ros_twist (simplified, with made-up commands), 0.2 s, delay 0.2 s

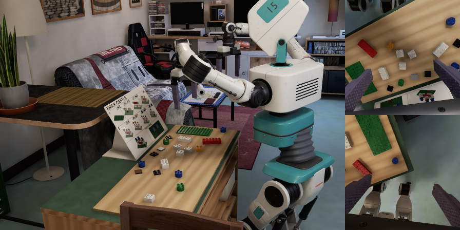R 436 -59 323, 0 0 -100, 0 -100 0, 128. L 343 329 294, 5 -10 -99, -22 97 -11, 128. Base. Camera -897 1406 803, 74 -59 -33, -64 -77 -4

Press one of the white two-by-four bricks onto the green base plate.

right_twist: {linear: {x: 0.000, y: 0.000, z: 0.000}, angular: {x: 0.00, y: 0.00, z: 0.00}}
right_gripper: {position: 0.128}
left_twist: {linear: {x: 0.015, y: 0.071, z: -0.067}, angular: {x: -0.40, y: 0.02, z: 0.52}}
left_gripper: {position: 0.128}
cmd_vel: {linear: {x: 0.000, y: 0.000}, angular: {z: 0.00}}
